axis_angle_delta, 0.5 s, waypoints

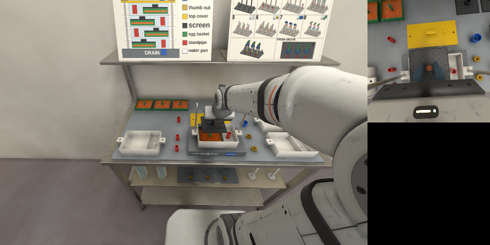R 472 26 148, 49 0 -87, 1 -100 0, 25. Base. Head 1 43. Camera 6 152 572, 73 2 -68, 2 -100 0

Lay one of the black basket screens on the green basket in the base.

position: -1.9 0.9 -2.4; rotation: 0.66 -0.75 0.03 0.4; gripper: 0.0
base: 0.0 0.0 0.0
